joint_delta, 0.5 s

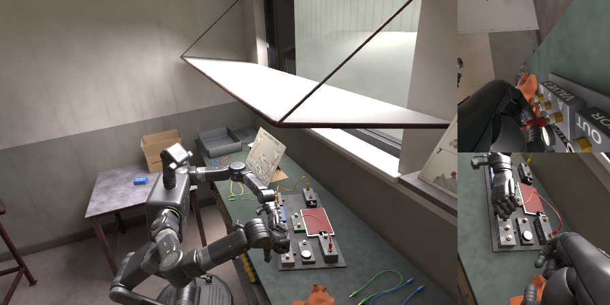R joints 129 67 -96 71 121 -88 -41, 516 -428 225, -2 2 -100, 63 77 0, 14, tips 17 26 106, 17 67 107, 6 44 74, -10 40 66, -21 39 60. L joints 98 6 -90 73 103 -30 -80, 594 -199 82, 67 -41 -62, 51 86 -1, 0, tips 18 -35 106, 18 -57 108, 7 -45 62, -10 -43 55, -22 -42 51. Torso joints 178. Base. Camera 471 -1207 1025, -7 90 -42, 99 2 -13

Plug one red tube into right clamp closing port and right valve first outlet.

R498497499495501501497500t500500500i499500500m500500500r500500499l499500499 L479500487490509513473501t503481488i505520486m500499499r500500500l500500500 B500500500
